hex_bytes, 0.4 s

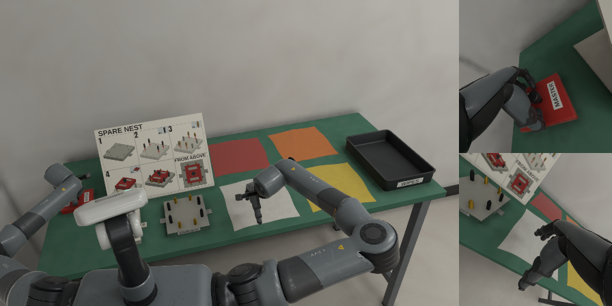R 39 857 888, 0 100 0, -19 0 98, 96, tips 17 -13 122, 29 106 123, 6 107 125, -18 107 121. L -663 931 1059, -1 100 0, 48 0 -88, 29, tips 17 -16 108, 27 -78 109, 6 -44 74, -13 -40 67. Base. Camera 1778, -3 58 82, 100 6 0

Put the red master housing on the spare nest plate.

8008008008008008000008008008008008008008008008008008008008057F980780482A7FBB2A8008008008008008008007F481B800800800800800803
